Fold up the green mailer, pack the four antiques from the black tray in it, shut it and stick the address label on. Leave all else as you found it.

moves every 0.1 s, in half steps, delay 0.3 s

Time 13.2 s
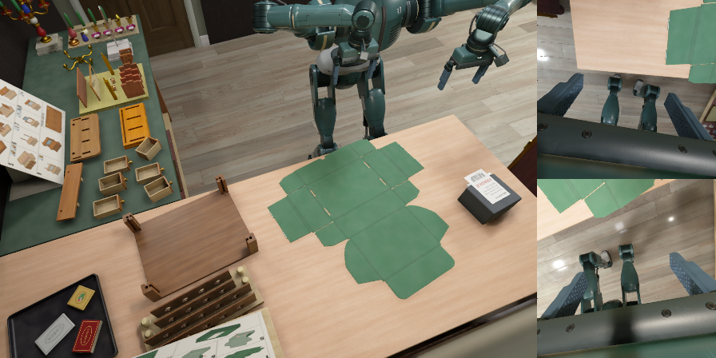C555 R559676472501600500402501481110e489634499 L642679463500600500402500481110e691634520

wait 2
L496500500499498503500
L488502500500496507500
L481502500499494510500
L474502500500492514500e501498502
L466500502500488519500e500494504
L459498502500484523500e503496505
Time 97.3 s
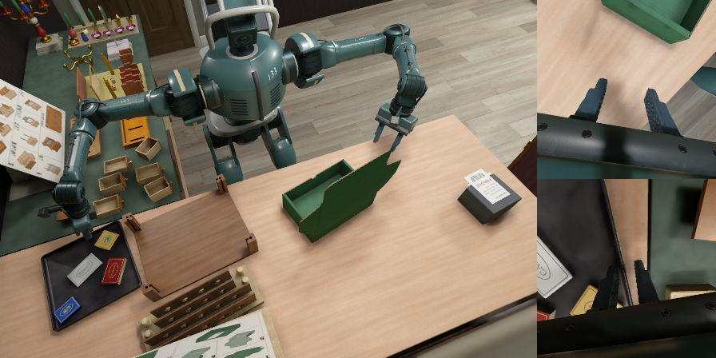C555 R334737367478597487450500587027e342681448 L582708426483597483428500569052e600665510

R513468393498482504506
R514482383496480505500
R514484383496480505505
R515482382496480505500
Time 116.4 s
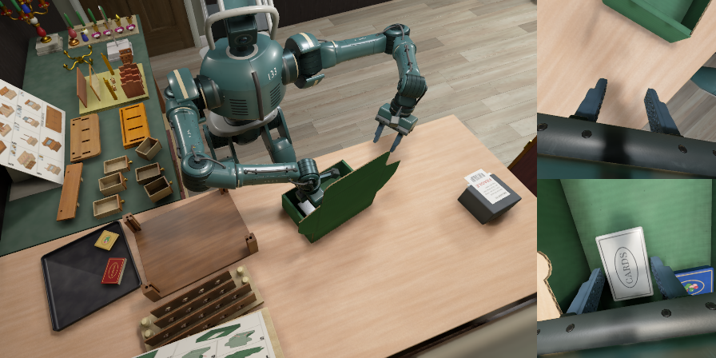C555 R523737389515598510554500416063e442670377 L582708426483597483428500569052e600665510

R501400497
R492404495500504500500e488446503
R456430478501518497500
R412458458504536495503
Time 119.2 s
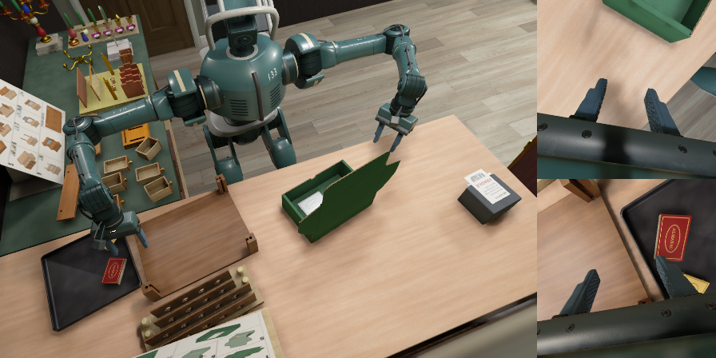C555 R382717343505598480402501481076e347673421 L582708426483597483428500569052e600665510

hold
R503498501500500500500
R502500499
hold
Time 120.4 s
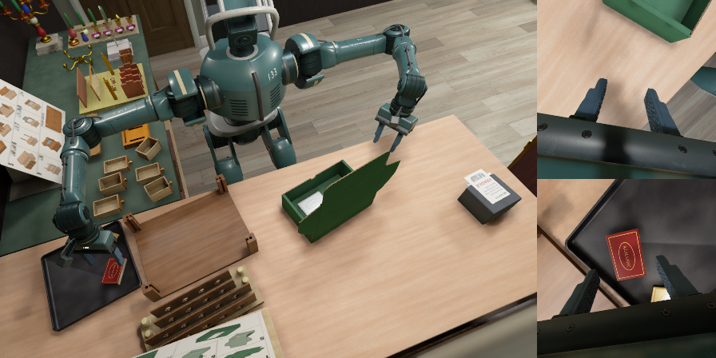C555 R365726336500598481400500503076e348673419 L582708426483597483428500569052e600665510

R500524500
R500514500
hold
hold
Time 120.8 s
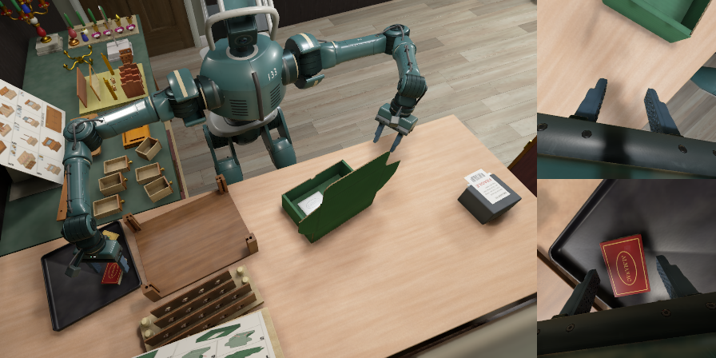C555 R365736335500599483400500503076e349673417 L582708426483597483428500569052e600665510

R500500500500500500472
hold
hold
hold
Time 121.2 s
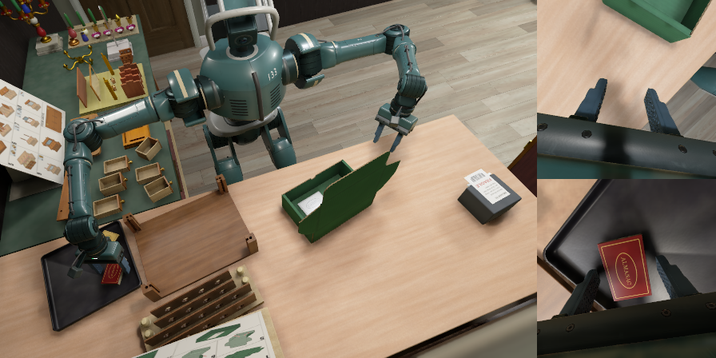C555 R365738335499598483400500503076e349673417 L582708426483597483428500569052e600665510

hold
hold
hold
R500500500500500500495
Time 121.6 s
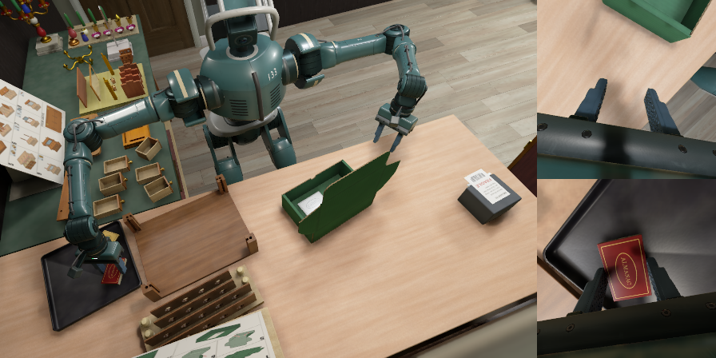C555 R365738335500598483400500503052e349673417 L582708426483597483428500569052e600665510

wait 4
R520454506500492500492
R543410513500484500500
R570396522500476500500
R592416530500470500500
R612450536500462500500
R624478540502456499500
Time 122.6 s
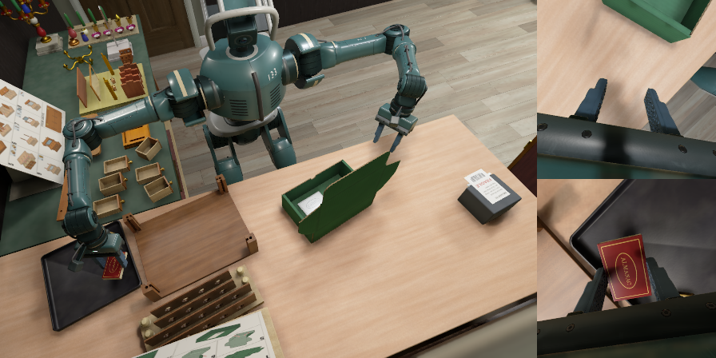C555 R373723337501598482400500493052e349672418 L582708426483597483428500569052e600665510

R630494541502454499500
R632496540502454499500
R633494542502454499500
R630494541502454499500e538486448
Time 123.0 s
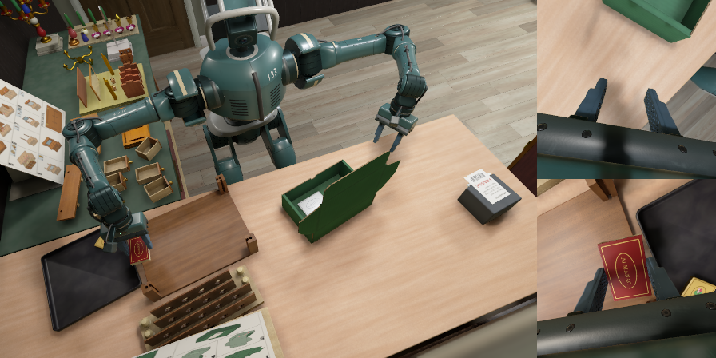C555 R398716345506598484407500464052e351671414 L582708426483597483428500569052e600665510

R628494542500454500500e545482441
R630492541499456498500e553478438
R631494543501456497500
R628494542502454499500
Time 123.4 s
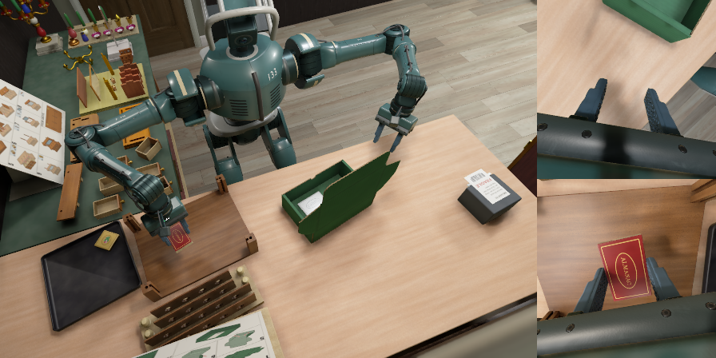C555 R422715352510599487421500438052e356670406 L582708426483597483428500569052e600665510

R628494542502454499500
R630494541500454500500
R629494539499456498500e601482443
R627494541501456497500e607482452
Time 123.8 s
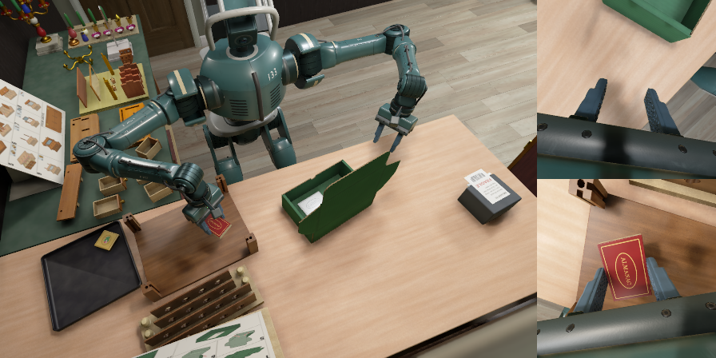C555 R450714361514599491446500416052e369666392 L582708426483597483428500569052e600665510

R627492541501456497500e614488459
R629494544499454498500e621494467
R625496552500454500500e623492477
R620498559500456500500e620494488
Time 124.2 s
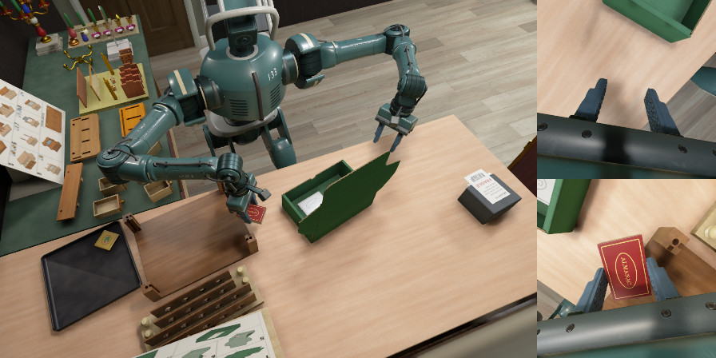C555 R480713371517599497479500402052e397662378 L582708426483597483428500569052e600665510

R618498563499456498500e617498498
R619500565501456497500e623502508
R619500565502454499500e625504518
R619500565500454500500e625506530
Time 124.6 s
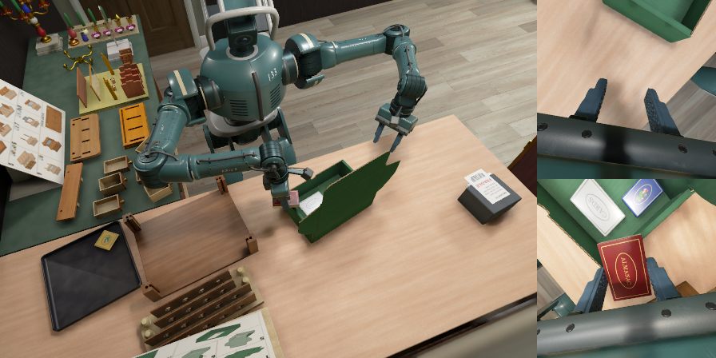C555 R506712382517599502512500401052e423661374 L582708426483597483428500569052e600666510

R618500563499456498500e623506541
R613502559499460498500e615506551
R583516545499474498500
R547534525
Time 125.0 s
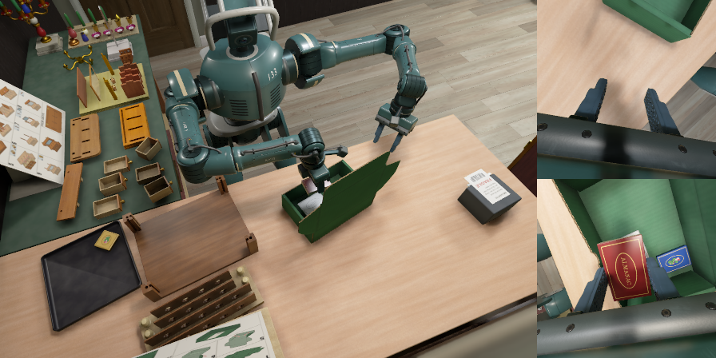C555 R531712396515599508544500410052e449662380 L582708426483597483428500569052e600665510

R519558507501498497500
R506576501
R500586500
R499582498e503538501
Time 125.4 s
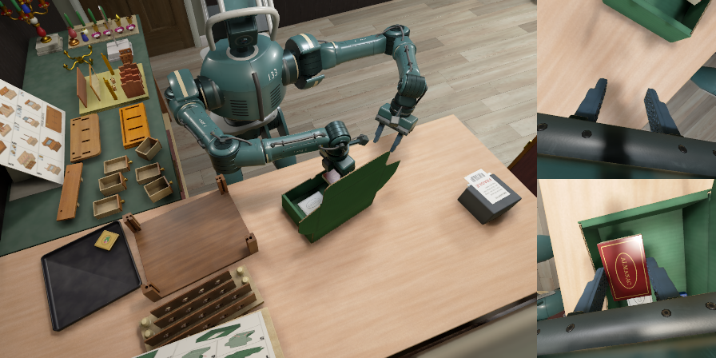C555 R543719402515599509554500416052e461666387 L582708426483597483428500569052e600666510

R499564498
R499540498
R498520501
R500504500500500500510
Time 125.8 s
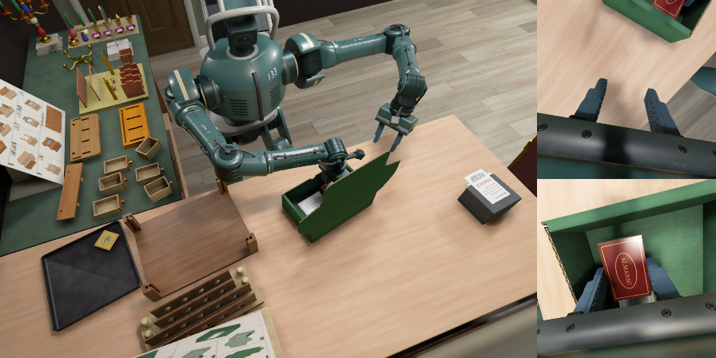C555 R544735402515598509554500416052e462674386 L582708426483597483428500569052e600664510

R500498500500500500506
hold
hold
hold
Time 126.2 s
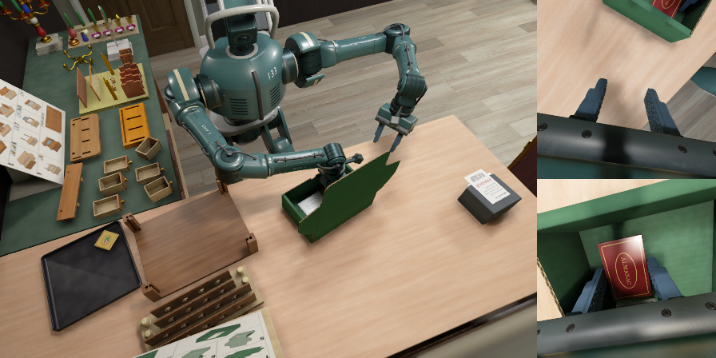C555 R543738402515598509554500416058e462676387 L582708426483597483428500569052e600665510

hold
R500498500
R500490500
R500456500
R499420498
R499400498
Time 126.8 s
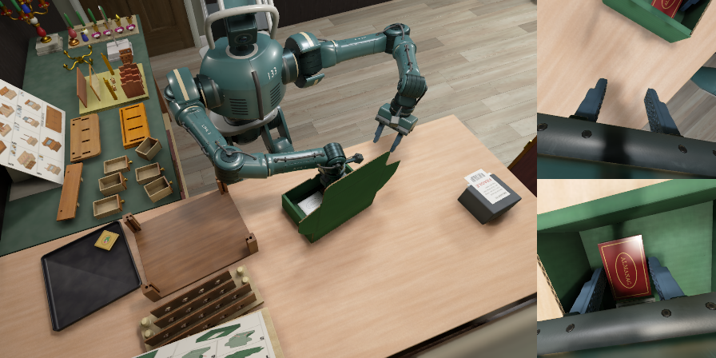C555 R543737402515598509554500416058e462675386 L582708426483597483428500569052e600665510

R491404496500504500500e491446496
R454426479503522498500e445454473
R411452459504542495497e396466452
R380478445502556496500
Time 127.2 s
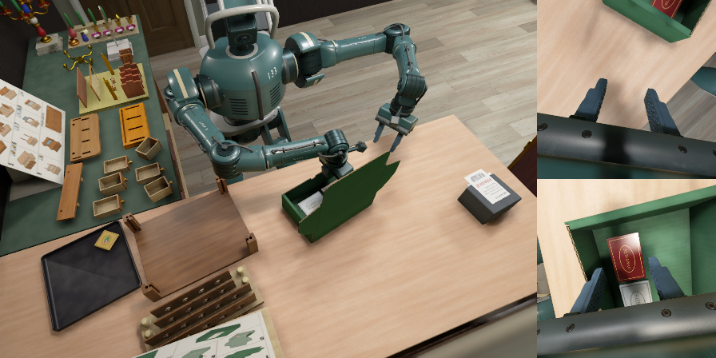C555 R543718402515598509554500416058e460666386 L582708426483597483428500569052e600665510

R372494443502560499497
R372502443500560500500
R372502443500560500500e366490485
R371502444501560502500
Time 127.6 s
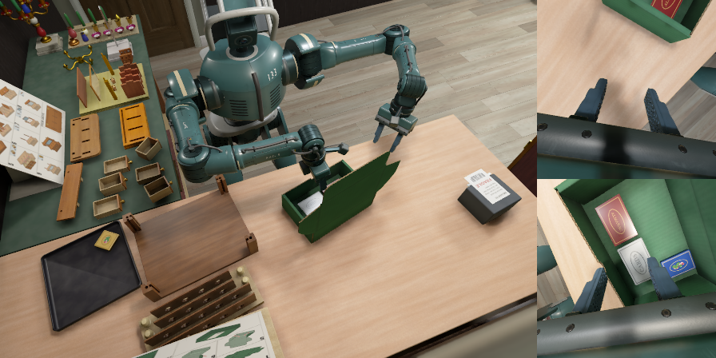C555 R524712394520598505526500403053e443661378 L582708426483597483428500569052e600666510

R369502445501560502496
R368502451501560502500
R366502459499560503500
R363502466499560503500e374500544
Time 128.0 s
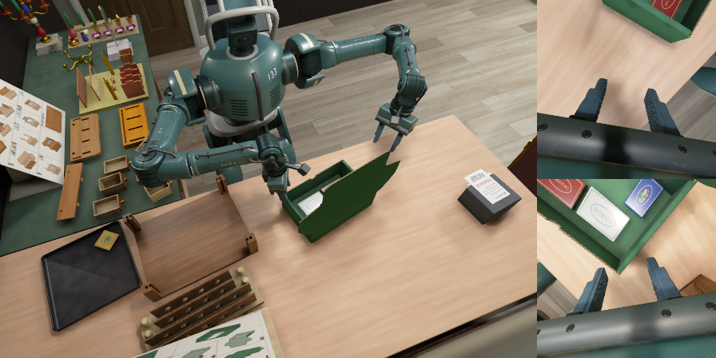C555 R494712381521598495478500402049e408660375 L582708426483597483428500569052e600665510

R360502470501560502496
R361500471501560502500
R361502471501560502500
R363500473499560503500
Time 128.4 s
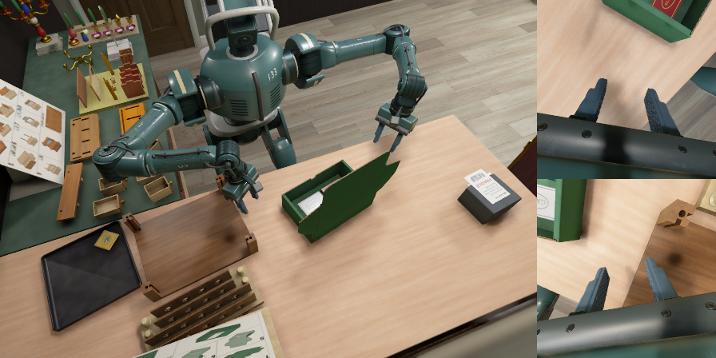C555 R466712374517598487439500421045e381661384 L582708426483597483428500569052e600665510

R361500474499560503497
R360500472499560503500
R360502472500560500500
R361500474500560500500
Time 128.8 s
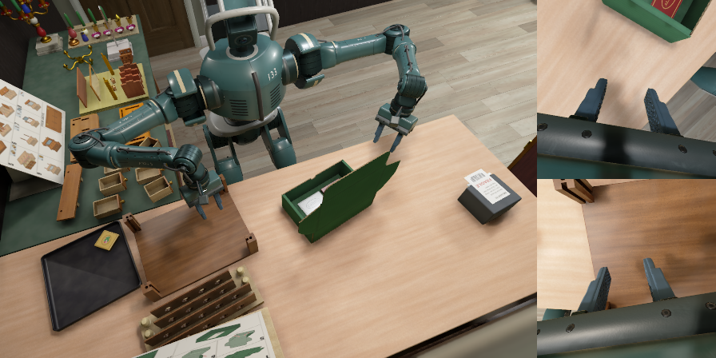C555 R437712368510598481411500454042e360666401 L582708426483597483428500569052e600665510

R360500480501560502496
R359500490499560503500
R360500499499560503500e471528582
R359500506501560502500e479532575
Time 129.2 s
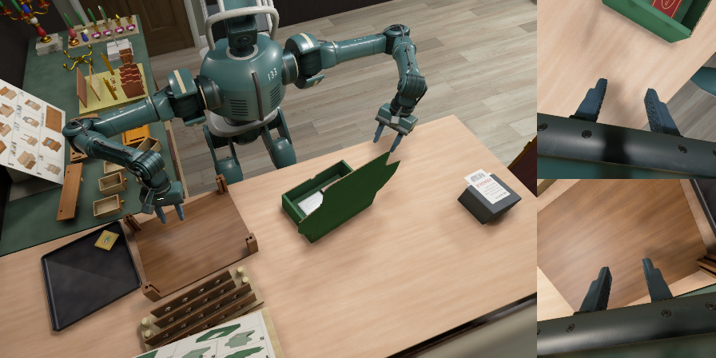C555 R407712363502598479400501496038e348672420 L582708426483597483428500569052e600665510

R359500506500560500497
R359500506498560501500
R361504507499560503500
R367516506499556503500
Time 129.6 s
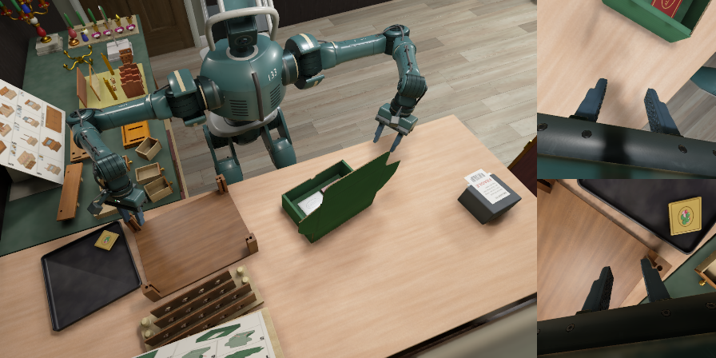C555 R378712364493598481408501539035e343677436 L582708426483597483428500569052e600665510

R371534505498554504497e498512534
R378558506495554508500e499512532
R394570505494548509500e499508522
R436550503497530507500
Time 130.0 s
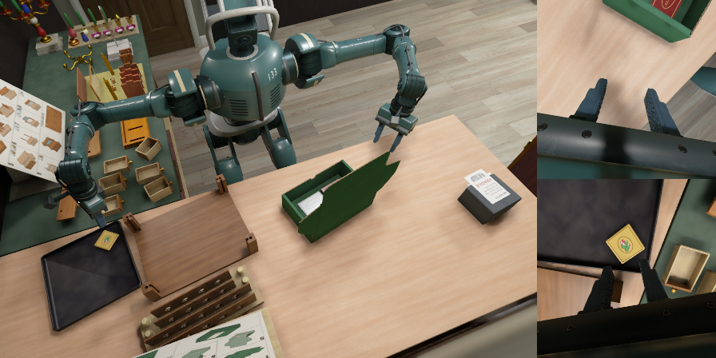C555 R349716366485598485432500573032e342679445 L582708426483597483428500569052e600665510

R476518499
hold
hold
hold
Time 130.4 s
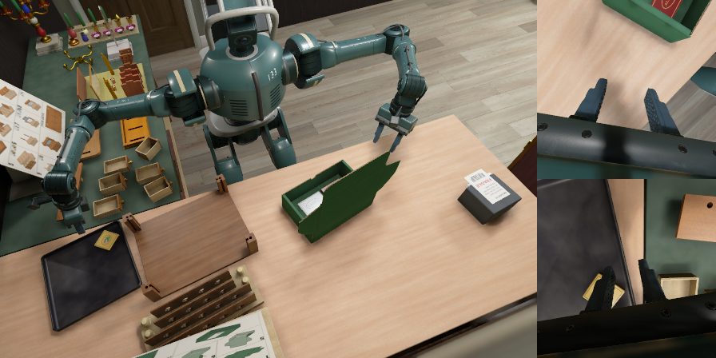C555 R334726367478597488451500587032e342680448 L582708426483597483428500569052e600665510

hold
R503500498
hold
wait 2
R503522498500500500496
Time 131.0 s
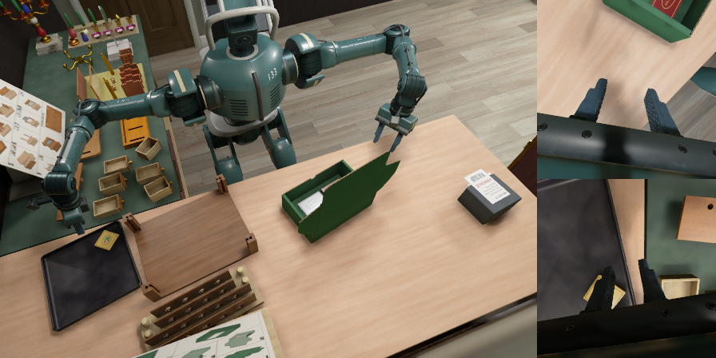C555 R335725367478597487450500587032e342680448 L582708426483597483428500569052e600665510

R504542495500500500493
R502550496
R500544500500500500493
R500534500
